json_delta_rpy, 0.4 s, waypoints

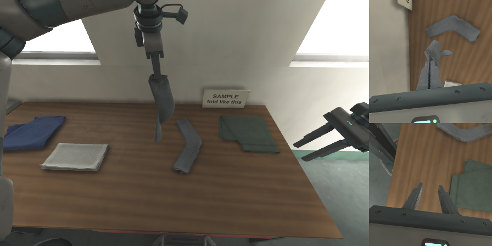R 425 -420 1017, -1 42 -91, 100 0 -1, 46. L 623 116 1204, 29 8 -95, -92 -24 -30, 3. Base. Head 2 46. Camera 142 -3 1449, 69 3 -72, 4 -100 0

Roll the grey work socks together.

{"right": {"position": {"x": -6.3, "y": 3.8, "z": 4.5}, "rotation": {"roll": -0.2, "pitch": -0.4, "yaw": 0.0}}, "left": {"position": {"x": -7.3, "y": 5.1, "z": 3.9}, "rotation": {"roll": -0.3, "pitch": -0.5, "yaw": -0.1}, "grip": 0.00}, "base": {"forward": 14.3, "left": -9.2, "turn_left": 0.0}, "head": {"pan": 0.2, "tilt": 0.0}}
